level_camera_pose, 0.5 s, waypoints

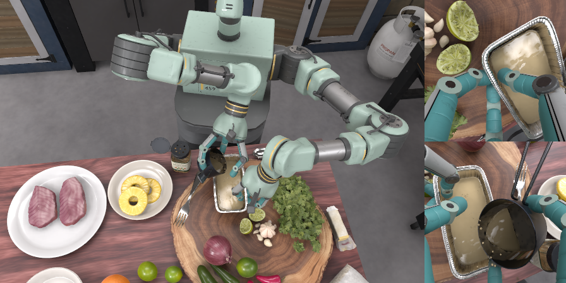R 38 862 436, -24 73 -63, -81 21 55, 76, tips 0 -45 146, 41 23 147, -41 23 147. L 113 918 366, -26 97 -3, -96 -26 -11, 6, tips 0 12 146, 7 -6 146, -9 -8 145. Camera 1019, 2 86 51, 100 -2 0
R509716359476573437419521555076t500500500i500500500m500500500 L528730342474597497404474489006t500500500i500500500m500500500

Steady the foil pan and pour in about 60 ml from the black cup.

R507715361477578442446539574061i456494485m544494485 L528730342474597497404474489000t500495498i498504498m502504499
